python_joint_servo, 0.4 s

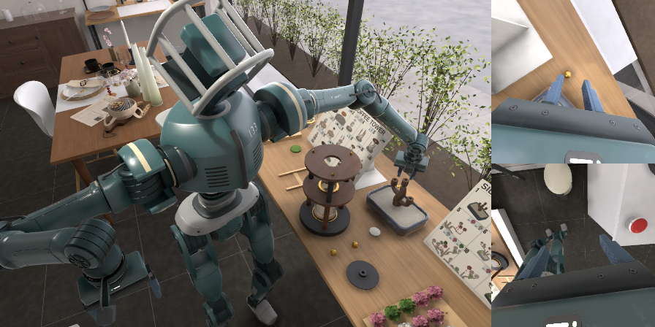R joints 99 95 -73 133 -72 109 48, 268 -369 431, 0 0 -100, -12 -99 0, 97. L joints 42 82 -89 54 -83 48 92, 244 735 91, -11 22 -97, 89 45 0, 36. Torso joints 493. Base. Camera 672 -330 1053, -63 41 -66, 59 80 -7
right.servo_j([1.732, 1.651, -1.274, 2.317, -1.262, 1.908, 0.840])
right.gripper.move(0.097)
left.servo_j([0.736, 1.429, -1.557, 0.950, -1.444, 0.846, 1.610])
left.gripper.move(0.036)
torso.move(0.493)
base.move(0.000, 0.000, 0.000)

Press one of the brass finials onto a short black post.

left.servo_j([0.721, 1.312, -1.712, 0.816, -1.289, 0.724, 1.549])
